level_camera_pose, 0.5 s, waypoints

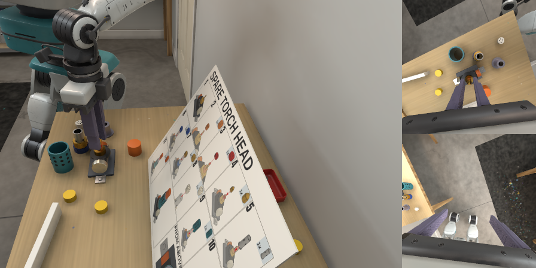R -673 268 692, 0 100 0, -95 0 32, 128. L -211 467 537, 0 100 0, 11 0 99, 26. Base. Camera 547, 4 63 78, 100 -6 0
R332567423500600500405500532128 L447617384500600500511500599026 B500500500

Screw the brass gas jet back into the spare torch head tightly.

L447617384500600500417499555026
